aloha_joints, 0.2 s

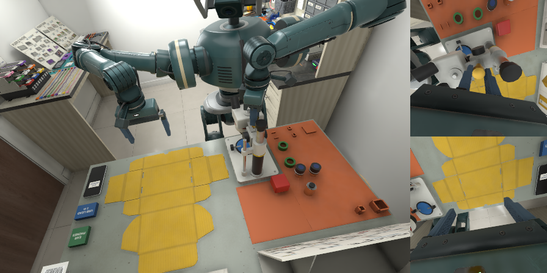R joints 1 109 15 123 -65 93 -144, 320 -358 246, 0 0 -100, 0 -100 0, 110. L joints 124 13 -100 106 -59 80 148, 339 -19 244, 1 0 -100, 87 -50 1, 26. Torso joints 403. Base. Camera 775 -187 667, -69 0 -73, 15 98 -14
[2.166, 0.219, -1.751, 1.849, -1.030, 1.390, 2.577, 0.24, 0.016, 1.902, 0.270, 2.150, -1.138, 1.616, -2.510, 1.00, 0.403, 0.000, 0.000, 0.000]

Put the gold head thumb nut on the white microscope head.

[2.160, 0.218, -1.758, 1.855, -1.038, 1.381, 2.581, 0.00, 0.016, 1.902, 0.270, 2.150, -1.138, 1.616, -2.510, 1.00, 0.403, 0.000, 0.000, 0.000]
